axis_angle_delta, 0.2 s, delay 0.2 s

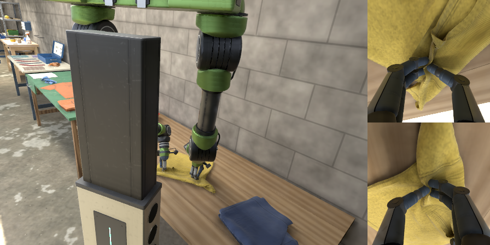R 489 -96 17, 0 0 -100, -95 32 0, 0, tips 0 -6 141, 12 7 144, -12 8 144. L 467 111 16, 0 0 -100, -84 -55 -1, 0, tips 0 5 140, 12 -8 143, -12 -8 144. Base. Camera -633 -384 850, 87 31 -39, 36 -93 7

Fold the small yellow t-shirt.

right position: 0.3 -0.2 -0.2; rotation: -0.90 0.42 -0.09 0.1; thumb: 0.0 1.8 -1.0; index: 0.0 -1.5 -0.6; middle: 0.0 -1.6 -0.7
left position: 0.4 0.3 -0.2; rotation: 0.84 0.20 0.50 0.1; thumb: 0.0 -1.7 -0.9; index: 0.0 1.5 -0.6; middle: 0.0 1.6 -0.7
base: 0.0 0.0 0.0
